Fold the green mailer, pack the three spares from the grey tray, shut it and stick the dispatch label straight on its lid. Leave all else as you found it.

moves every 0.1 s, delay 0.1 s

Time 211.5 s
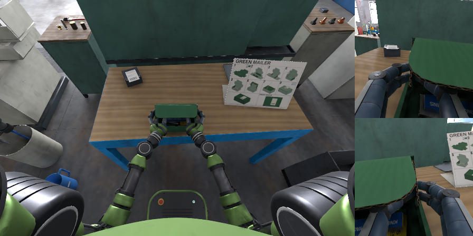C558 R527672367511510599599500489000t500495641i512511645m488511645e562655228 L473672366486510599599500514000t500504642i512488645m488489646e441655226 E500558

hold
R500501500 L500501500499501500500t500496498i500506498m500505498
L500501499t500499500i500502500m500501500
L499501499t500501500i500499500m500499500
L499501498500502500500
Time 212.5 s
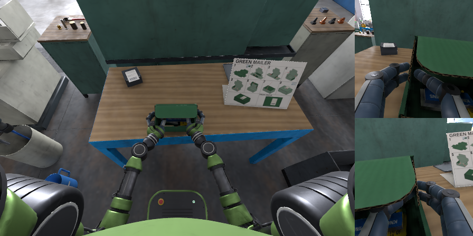C558 R527672366511510599599500489000t500496641i512511645m488511645e562655227 L472672363494512599600500506008t500509643i512484646m488484646e442654222 E500558

L485496453485517502500t500509502m500497501
Ri500493498 L485491452483518508500t500513501i500492500m500492500
Rt500505499 L487485454484518515500i500493500m500493500
L497477458490518527500m500494500
Rt500505498 L509470463497519538500
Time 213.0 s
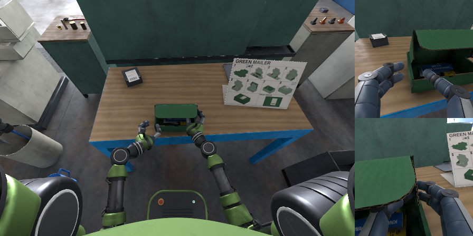C558 R527672367511510599599500489000t500495642i512511645m488511645e562655228 L467669343517534593597509479038t500528645i512473646m488473646e450650210 E500558

Rm500492497 L521467475503522544500
Rt500506497i500492497 L530466488507524546500
L538466504510524546500
L545467516512522546500
L548470528511517545500
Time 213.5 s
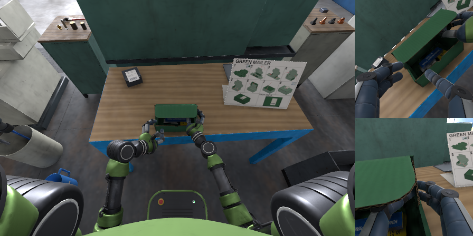C558 R527672367511510599599500489000t500496642i512511646m488511645e562655228 L478656336523541588562564455041t500530645i512471646m488471646e442651213 E500558

L549474538510510545500
L547480547507502544500
L543484549505495542500
L530489536503494529500
L516493519501496516500
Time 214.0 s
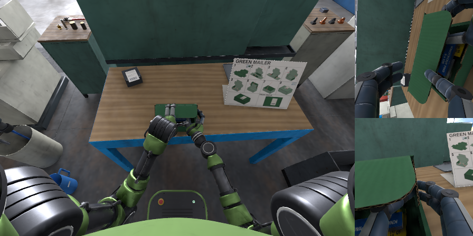C558 R527672366512510599599500488000t500496642i512511645m488511645e562655227 L497648353505541591507591459041t500530645i512471646m488471646e448657248 E500558

hold
hold
hold
hold
hold
